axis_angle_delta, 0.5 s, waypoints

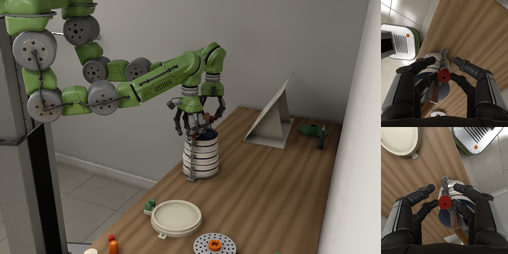R 525 -38 204, 0 0 -100, -64 77 0, 35, tips 18 -26 147, 18 25 146, -18 21 147, -18 -21 147. L 606 154 202, 0 0 -100, 99 10 0, 33, tips 19 25 147, 18 -25 147, -18 -19 146, -18 18 145. Base. Camera 576 -1200 724, -4 92 -39, 100 5 3

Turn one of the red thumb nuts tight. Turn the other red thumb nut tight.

right position: 1.6 -0.5 0.1; rotation: 0.00 0.00 1.00 57.4; gripper: 3.3; thumb: 0.0 0.1 0.0; index: 0.0 -0.1 0.0; middle: 0.0 -0.1 0.0; ring: 0.0 0.0 0.0
left position: 0.0 0.0 0.0; rotation: 0.19 -0.34 -0.92 0.2; gripper: 3.4; thumb: 0.0 0.0 0.0; index: 0.0 0.0 0.0; middle: 0.0 1.5 -0.6; ring: 0.0 -1.5 -0.6
base: 0.0 0.0 0.0
